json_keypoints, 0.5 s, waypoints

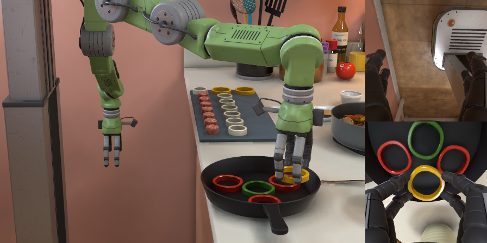R 529 -590 984, 0 1 -100, 42 91 1, 50, tips 19 -33 146, 18 33 147, -18 33 146, -18 -32 146. L 86 283 679, 0 0 -100, 0 -100 0, 126, tips 18 74 147, 18 -74 147, -18 -74 147, -18 74 147. Base. Camera 259 -1703 1455, 4 95 -31, 100 -4 0
{"right": {"points": [529.4, -591.1, 1104.2, 514.4, -621.4, 983.9, 543.9, -558.2, 984.6], "thumb": [18.5, -32.8, 146.0], "index": [18.4, 33.0, 146.7], "middle": [-18.4, 33.1, 146.5], "ring": [-18.4, -32.3, 146.4]}, "left": {"points": [86.2, 282.4, 799.1, 86.0, 209.6, 678.9, 86.2, 355.7, 679.2], "thumb": [18.4, 74.0, 146.6], "index": [18.4, -74.1, 146.5], "middle": [-18.4, -74.1, 146.5], "ring": [-18.4, 74.0, 146.6]}, "base": [0.0, 0.0, 0.000]}

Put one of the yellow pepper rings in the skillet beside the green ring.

{"right": {"points": [530.3, -597.5, 1095.4, 518.9, -622.3, 975.3, 542.1, -572.5, 975.4], "thumb": [18.4, -28.9, 145.3], "index": [18.4, 26.7, 145.6], "middle": [-18.4, 26.9, 145.5], "ring": [-18.4, -25.6, 145.4]}, "left": {"points": [86.2, 282.9, 799.0, 86.0, 209.9, 678.9, 86.2, 356.0, 679.0]}}
